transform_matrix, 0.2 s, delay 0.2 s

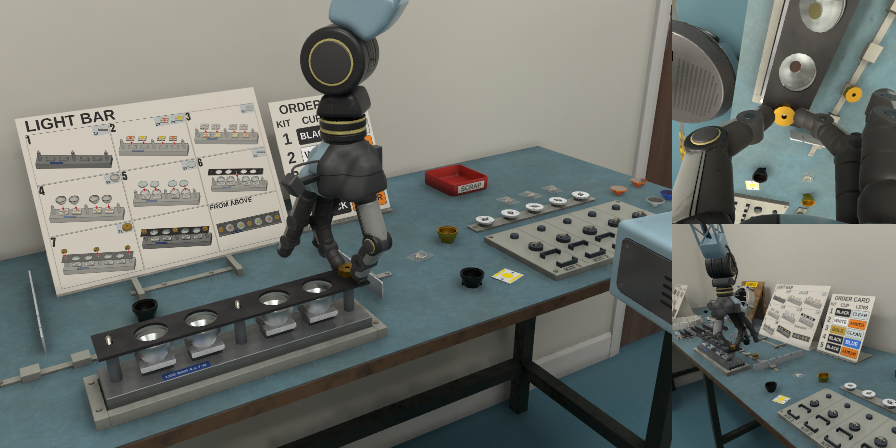R 484 399 906, 0 0 -100, 92 40 0, 20, tips 0 -23 175, 30 103 173, 0 21 177, -30 95 176. Base. Camera -289 663 1308, 88 -28 -39, -32 -95 -4
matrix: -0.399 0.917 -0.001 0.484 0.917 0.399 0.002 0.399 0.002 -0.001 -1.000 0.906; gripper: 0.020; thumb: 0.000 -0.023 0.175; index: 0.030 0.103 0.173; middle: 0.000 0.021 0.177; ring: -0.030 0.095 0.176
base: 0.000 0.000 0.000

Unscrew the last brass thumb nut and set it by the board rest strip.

matrix: -0.953 0.302 -0.003 0.483 0.302 0.953 0.006 0.401 0.005 0.004 -1.000 0.907; gripper: 0.005; thumb: 0.000 -0.011 0.171; index: 0.030 0.108 0.170; middle: 0.000 0.002 0.171; ring: -0.030 0.096 0.176
